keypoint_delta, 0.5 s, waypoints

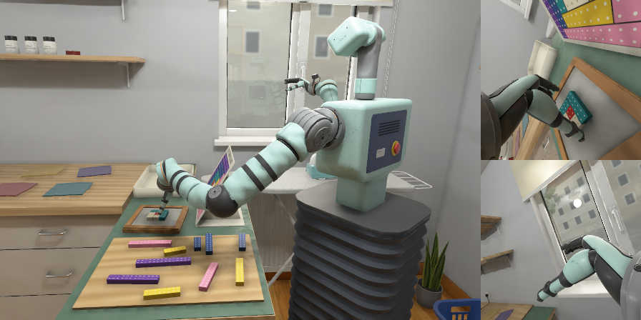R 222 52 1531, -97 19 14, 6 -38 92, 81, tips 13 -10 103, 18 89 104, 3 90 105. L -279 491 1095, -33 94 -1, 1 -1 -100, 61, tips 13 11 103, 13 -89 104, 5 -36 62. Base. Camera 551, 0 27 96, 100 -2 0

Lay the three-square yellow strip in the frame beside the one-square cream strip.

R500500500 L452477435590512502519511475t500498501i500501501m500500500
